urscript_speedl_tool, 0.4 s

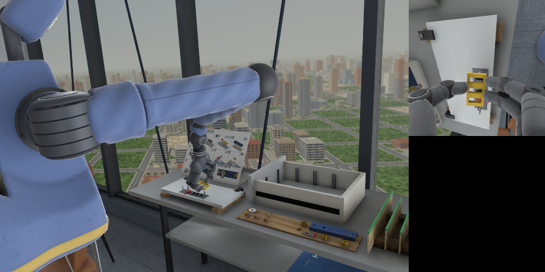R -51 583 1446, 0 95 30, -68 22 -70, 30, tips 0 -28 159, 15 24 160, -15 24 161. Base. Camera 684, -2 23 97, 100 8 0

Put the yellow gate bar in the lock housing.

speedl(in_tool([-0.072, 0.012, 0.061, -0.51, 0.41, -0.15]), a=5)
rq_move(230)
set_thumb([0.000, 0.000, 0.000])
set_index([0.000, 0.000, 0.000])
set_middle([0.000, 0.000, 0.000])
set_base([0.000, 0.000, 0.000])
